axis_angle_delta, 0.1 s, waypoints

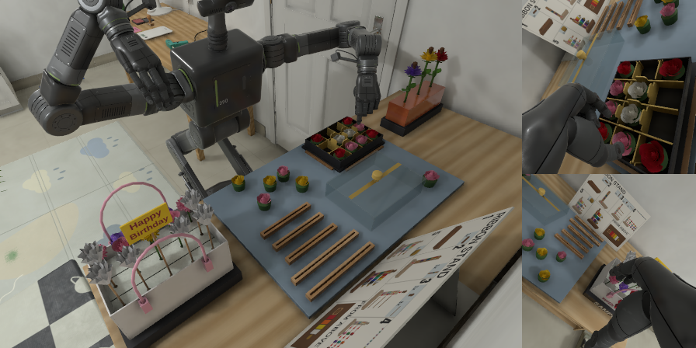R 295 -323 355, 0 0 -100, 99 11 0, 96, tips 15 -12 123, 21 106 124, 4 106 125, -13 107 122, -28 104 102. L 461 265 108, 0 0 -100, -71 71 0, 26, tips 15 -19 124, 15 -75 125, 6 -43 74, -10 -41 66, -22 -39 60. Base. Camera 1020 -546 723, -60 42 -67, 62 78 -6

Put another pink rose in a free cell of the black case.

right position: 0.0 0.0 0.0; rotation: 0.99 -0.09 0.09 0.4; thumb: 0.0 0.0 0.0; index: 0.0 0.0 0.0; ring: 0.0 0.0 0.0
left position: -0.2 -9.5 0.4; rotation: 0.11 -0.13 -0.99 0.6; gripper: 2.9; thumb: 0.1 0.3 0.0; index: 0.0 -0.2 0.0; middle: 0.0 0.0 0.0; ring: 0.0 0.0 0.0; little: 0.0 0.0 -0.1
base: 0.0 -0.1 0.0
